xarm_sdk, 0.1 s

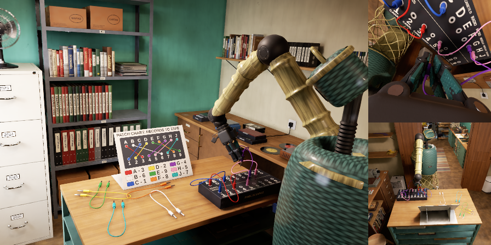R 585 -339 1031, -56 -12 -82, 23 -97 -1, 12. Camera -149 907 1575, 64 -72 -26, -74 -67 5
arm.set_servo_cartesian([584.7, -339.3, 1031.2, -179.5, 34.9, 13.3])
arm.set_gripper_position(93)

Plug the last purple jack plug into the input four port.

arm.set_servo_cartesian([574.7, -336.4, 1006.8, -179.5, 39.3, 13.1])
arm.set_gripper_position(0)
